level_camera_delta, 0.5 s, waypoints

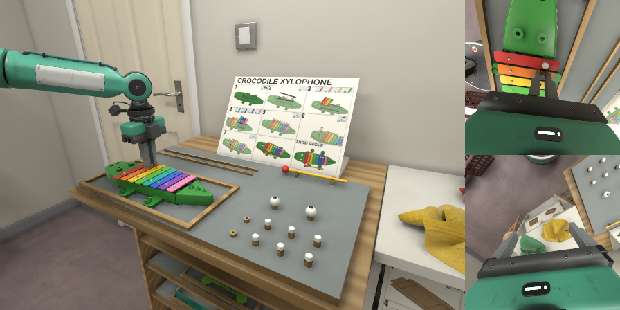R 317 55 213, 0 100 0, -57 0 82, 110. L -242 269 661, 1 100 1, 53 -1 85, 10. Base. Camera 336, -1 36 93, 100 4 0

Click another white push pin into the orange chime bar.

R500500501 L499501500499500500515 B500500500
